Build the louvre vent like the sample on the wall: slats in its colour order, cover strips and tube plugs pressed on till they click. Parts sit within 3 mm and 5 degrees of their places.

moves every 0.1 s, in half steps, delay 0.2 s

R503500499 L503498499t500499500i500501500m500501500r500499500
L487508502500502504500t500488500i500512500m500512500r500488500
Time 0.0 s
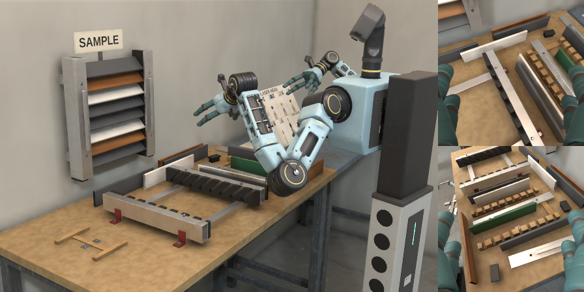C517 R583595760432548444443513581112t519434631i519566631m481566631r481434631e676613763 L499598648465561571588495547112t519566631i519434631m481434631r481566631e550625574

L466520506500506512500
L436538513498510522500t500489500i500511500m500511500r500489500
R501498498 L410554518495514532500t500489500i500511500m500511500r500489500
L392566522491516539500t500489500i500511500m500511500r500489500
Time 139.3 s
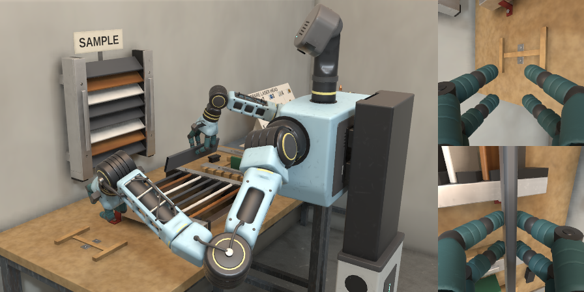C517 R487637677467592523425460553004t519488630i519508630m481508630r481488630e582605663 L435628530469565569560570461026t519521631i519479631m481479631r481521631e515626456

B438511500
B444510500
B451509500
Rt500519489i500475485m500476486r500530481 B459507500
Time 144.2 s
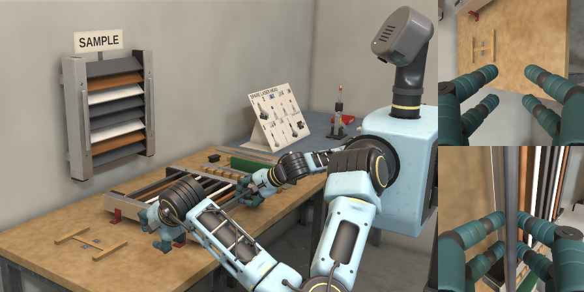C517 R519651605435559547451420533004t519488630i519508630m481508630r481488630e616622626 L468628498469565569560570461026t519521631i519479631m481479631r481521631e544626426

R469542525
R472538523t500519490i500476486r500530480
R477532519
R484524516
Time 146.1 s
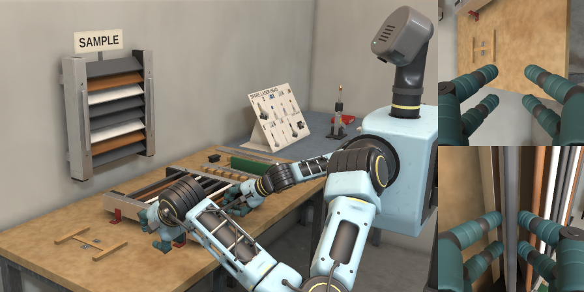C517 R511661611434559546451420533014t519484630i519514630m481514630r481484630e614623624 L468628498469565569560570461026t519521631i519479631m481479631r481521631e544626426

R522476487i500503501m500503501r500498501
R537458478
R549442469
R553428466t500497500i500503500m500503500r500497500e510482515
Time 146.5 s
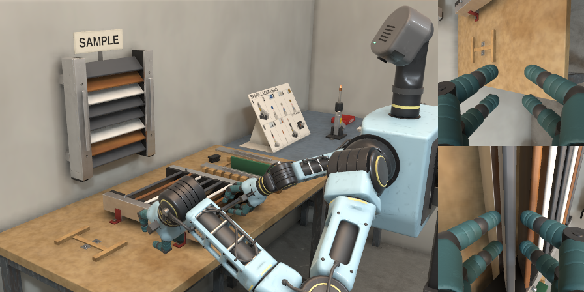C517 R513658610434559546451420533020t519482631i519518631m481518631r481482631e615623625 L468628498470565569560570461026t519521631i519479631m481479631r481521631e544626426

R549414469
R538400476m500503500
R524388487
R513390494
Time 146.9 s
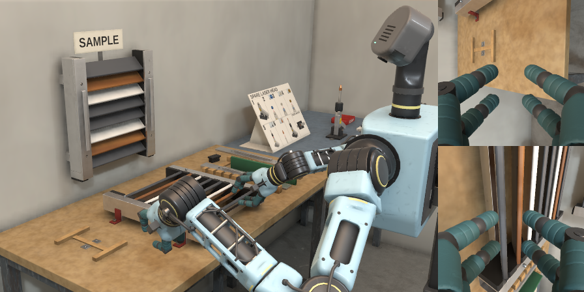C517 R521646605434559545451420533025t519479631i519520631m481520631r481479631e617620628 L468628498470565569560570461026t519521631i519479631m481479631r481521631e544626426

R507404497
R503430499e478474506
R503458499
hold
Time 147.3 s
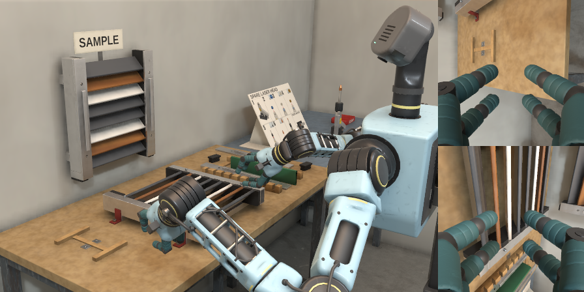C517 R522631604434560545451420533025t519479631i519521631m481521631r481479631e613615629 L468628498469565569560570461026t519521631i519479631m481479631r481521631e544626426

hold
hold
hold
hold
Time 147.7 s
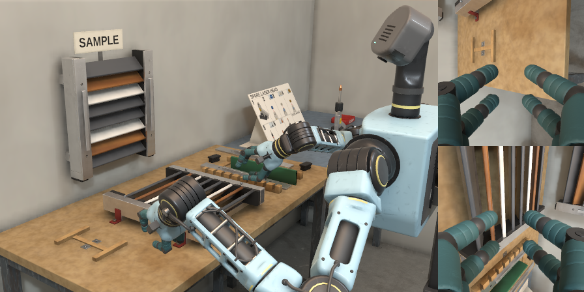C517 R522628604434560546451420533025t519479631i519521631m481521631r481479631e613614629 L468628498469565569560570461026t519521631i519479631m481479631r481521631e544626426

B502498500
B507494500
B515487500
B524480500
B531473500
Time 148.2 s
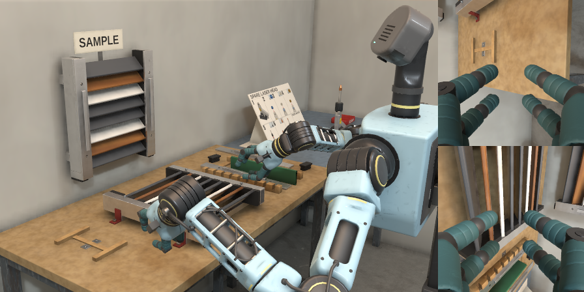C517 R521628606434559546451419533025t519479631i519521631m481521631r481479631e612614633 L467628501469565570560570461026t519521631i519479631m481479631r481521631e543626430

B537468501
B543463501
B548460500
B550457500
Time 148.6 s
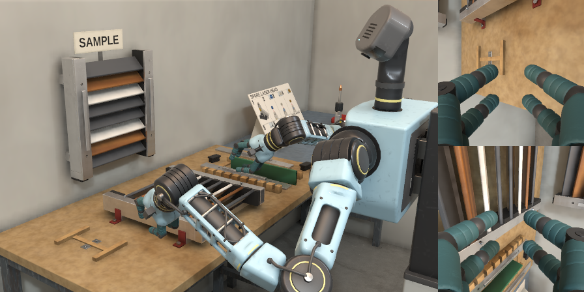C517 R516628627434559546451420533025t519479631i519521631m481521631r481479631e606614653 L462628521469565569560570461026t519521631i519479631m481479631r481521631e538626449

B552456500
B552455501
B552456500
B549457500
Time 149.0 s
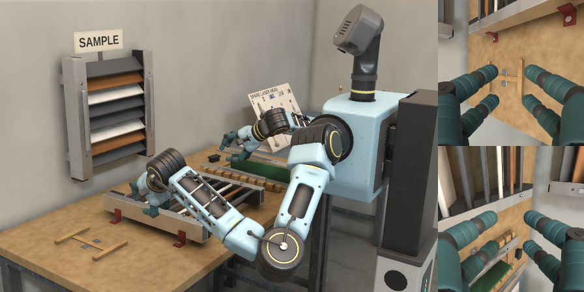C517 R508628654434560545451420533025t519479631i519521631m481521631r481479631e599614680 L454628549469565569560570461026t519521631i519479631m481479631r481521631e531626477

B546460500
B541464501
B536470501
B529476500
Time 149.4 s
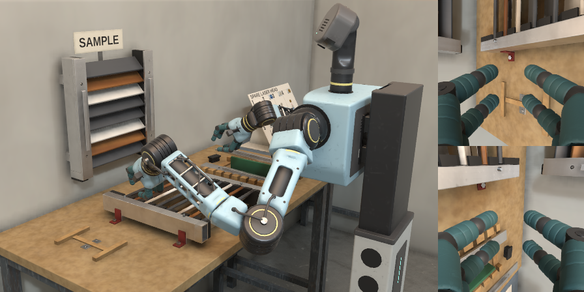C517 R501628680434560545451420533025t519479631i519521631m481521631r481479631e592614706 L447628574469565569560570461026t519521631i519479631m481479631r481521631e524626502

B522482500
B513488500
B506495500
hold
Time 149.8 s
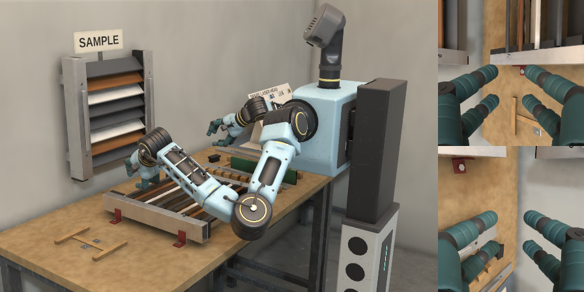C517 R497628692434560545451420533025t519479631i519521631m481521631r481479631e588614718 L444628587469565569560570461026t519521631i519479631m481479631r481521631e521626514

hold
hold
hold
hold
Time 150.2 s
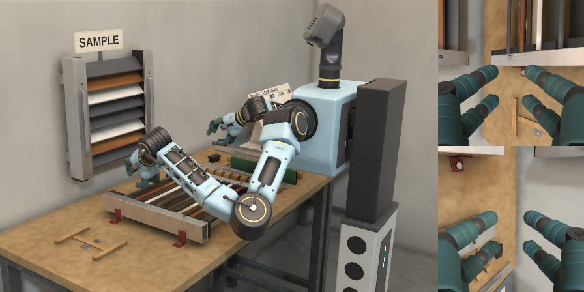C517 R498628692434559545451420533025t519479631i519521631m481521631r481479631e588614718 L444628586469565569560570461026t519521631i519479631m481479631r481521631e521626515

hold
hold
hold
R511504521501490494500t500502500i500496499m500496499r500503499
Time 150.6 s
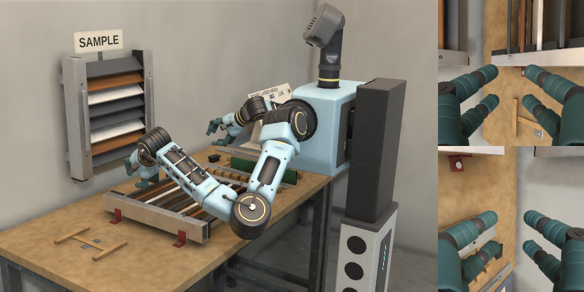C517 R497628692434559545451420533025t519479631i519521631m481521631r481479631e588614718 L444628587469565569560570461026t519521631i519479631m481479631r481521631e520626515

R522508541502480485500t500509497i500486495m500486495r500514495
R534512564503470479500t500503499i500495499m500495499r500505499
R541516576504464474500t500509497i500485495m500485495r500515495
R545516580505462473500t500500501i500499501m500499501r500500501
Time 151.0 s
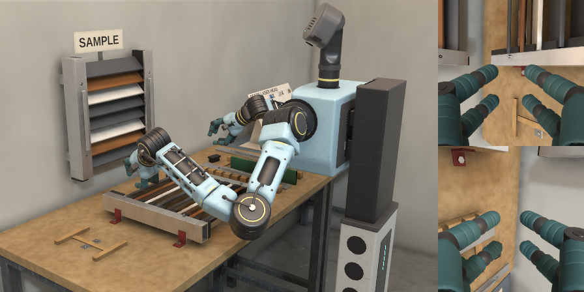C517 R500629697434563541443423528012t519485629i519513629m481513629r481487629e594612721 L443628586469565569560570461026t519521631i519479631m481479631r481521631e520626515

R544518582503462472500t500508498i500488496m500488496r500511496
R544516582503460472500t500496502i500509503m500508503r500492503
R543514584503460472500t500496502i500509503r500492503
R543514584505460473500
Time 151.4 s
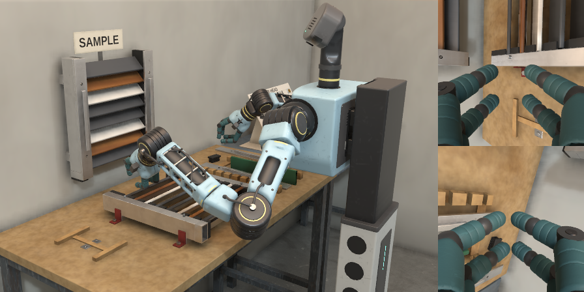C517 R506633709437572528428432513001t519489629i519506628m481507628r481492628e609605726 L444628587469565569560570461026t519521631i519479631m481479631r481521631e520626515

R543514584505460473500
R543516584506460471500
R543516584504460470500
R541518583504460470500
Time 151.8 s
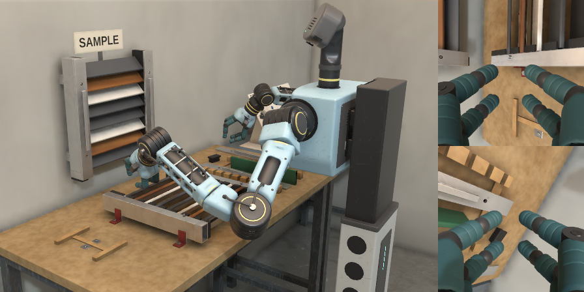C517 R513636722444581517417444494016t519484631i519516631m481516631r481484631e619599728 L444628587469565569560570461026t519521631i519479631m481479631r481521631e520626515

R541518583504460470500
R542516581506460471500
R542516581506460471500
R542518581506460471500
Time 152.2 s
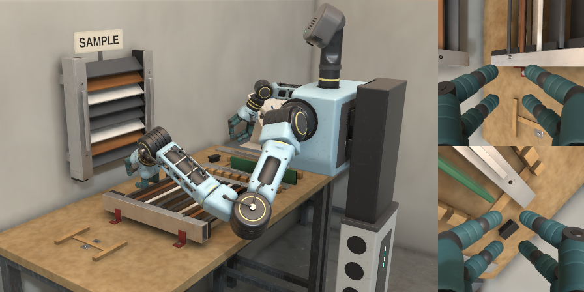C517 R520639735455589508413459475017t519484631i519516631m481516631r481483631e620597728 L444628587469565569560570461026t519521631i519479631m481479631r481521631e520626515

R541518580506460471500e476490505
R541518580506460471500e467496504
R541518580506460471500e463496504
R542518581504460470500
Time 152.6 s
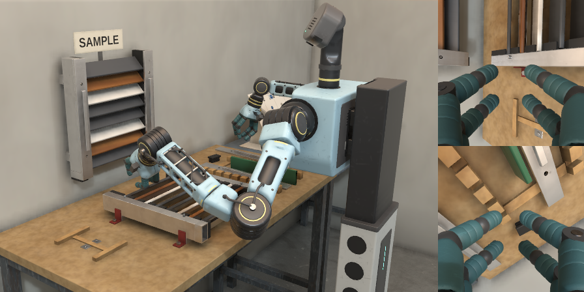C517 R526642748469595502415473455017t519484631i519516631m481516631r481483631e618596728 L444628587469565569560570461026t519521631i519479631m481479631r481521631e520626515

R541518580506460471500
R541518580507460469500
R540518577507460469500
R538516574506462471500
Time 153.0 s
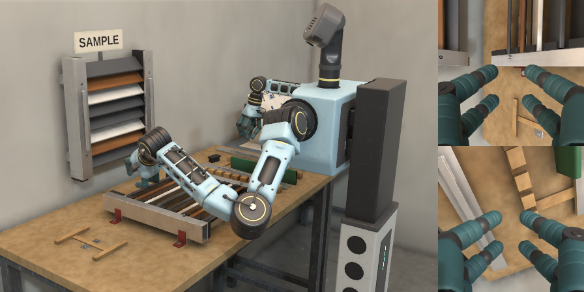C517 R533645761484599499424487437017t519483631i519516631m481516631r481483631e611596729 L444628587469565569560570461026t519521631i519479631m481479631r481521631e520626515

R534516564505466475500
R524510545506478482500
R515504525503488490500
hold
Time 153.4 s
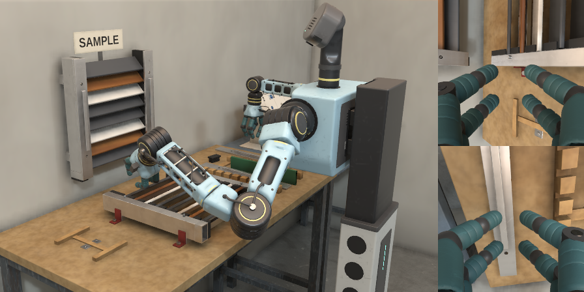C517 R539648771498600499436498423017t519483631i519516631m481516631r481483631e603595728 L444628587469565569560570461026t519521631i519479631m481479631r481521631e521626515

R503500502
hold
hold
R501524498
R501548498
